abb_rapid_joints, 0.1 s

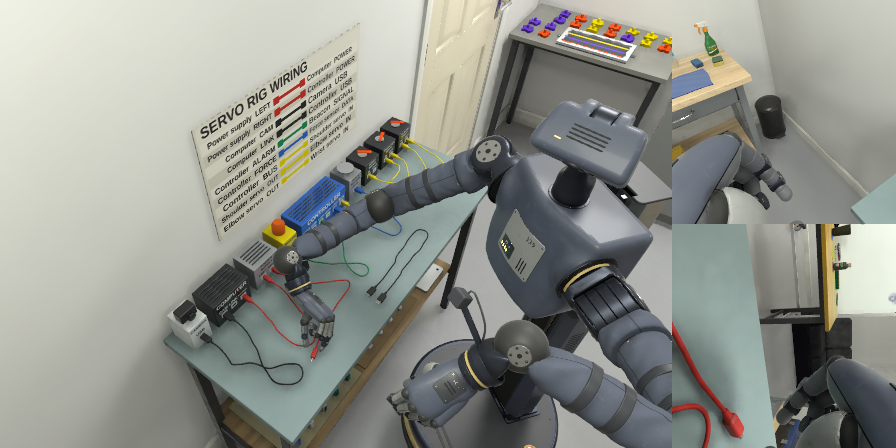R joints 52 21 -47 63 100 -83 -136, 584 -43 55, 36 56 -74, -84 54 0, 11, tips 15 28 125, 15 65 126, 6 44 74, -10 40 66, -22 39 60. L joints 143 72 -117 124 -98 68 -92, 500 261 382, 22 -41 -88, -91 -42 -3, 9, tips 16 -30 124, 15 -64 125, 6 -43 74, -10 -40 66, -22 -39 59. Torso joints 705. Base. Camera 704 581 1172, -18 -66 -73, -96 27 0
T_ROB_R: MoveAbsJ [51.9,20.7,-47.4,63.0,99.5,-83.4,-136.1], vmax, fine, tool0;
T_ROB_R: g_MoveTo 11.1;
T_ROB_R: Set_thumb [15.4,28.5,124.7];
T_ROB_R: Set_index [14.8,65.4,125.6];
T_ROB_R: Set_middle [6.3,43.7,74.2];
T_ROB_R: Set_ring [-9.8,40.1,66.1];
T_ROB_R: Set_little [-21.5,38.8,59.6];
T_ROB_L: MoveAbsJ [142.7,71.6,-117.2,123.6,-97.5,67.8,-91.8], vmax, fine, tool0;
T_ROB_L: g_MoveTo 9.1;
T_ROB_L: Set_thumb [15.6,-29.5,123.9];
T_ROB_L: Set_index [15.5,-64.1,125.2];
T_ROB_L: Set_middle [6.1,-43.1,74.0];
T_ROB_L: Set_ring [-10.0,-40.1,65.9];
T_ROB_L: Set_little [-21.6,-39.3,59.4];
Set_torso [705.4];
Set_base [0.0,0.0,0.0];

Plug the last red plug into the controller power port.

T_ROB_R: MoveAbsJ [50.9,20.9,-47.3,62.6,99.3,-83.1,-137.3], vmax, fine, tool0;
T_ROB_R: g_MoveTo 11.0;
T_ROB_R: Set_index [15.1,64.5,125.2];
T_ROB_R: Set_middle [6.2,43.9,74.3];
T_ROB_R: Set_ring [-9.9,40.0,66.1];
T_ROB_R: Set_little [-21.3,38.8,59.6];
T_ROB_L: Set_thumb [16.0,-30.0,123.9];
T_ROB_L: Set_index [15.4,-63.9,125.1];
T_ROB_L: Set_middle [5.9,-43.3,73.6];
T_ROB_L: Set_ring [-10.0,-40.0,65.5];
T_ROB_L: Set_little [-21.4,-39.2,59.6];
